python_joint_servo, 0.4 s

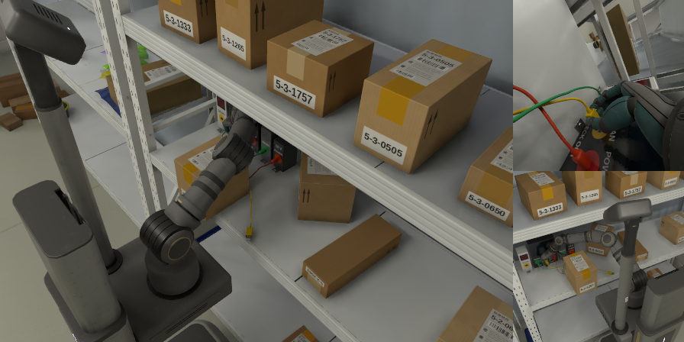R joints -1 60 52 67 -24 35 -60, 551 360 56, 30 1 -95, -2 100 1, 12, tips 13 25 105, 20 50 106, 5 49 105. Torso joints 450. Base. Camera -236 -681 1029, 49 57 -66, 76 -65 0
arm.servo_j([-0.026, 1.054, 0.901, 1.163, -0.418, 0.615, -1.047])
arm.gripper.move(0.012)
arm.move_thumb(0.013, 0.025, 0.105)
arm.move_index(0.020, 0.050, 0.106)
arm.move_middle(0.005, 0.049, 0.105)
torso.move(0.450)
base.move(0.000, 0.000, 0.000)

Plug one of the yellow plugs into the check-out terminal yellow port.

arm.servo_j([-0.033, 1.103, 0.920, 1.082, -0.409, 0.661, -1.095])
arm.gripper.move(0.000)
arm.move_thumb(0.013, 0.045, 0.098)
arm.move_index(0.019, 0.042, 0.102)
arm.move_middle(0.005, 0.039, 0.100)
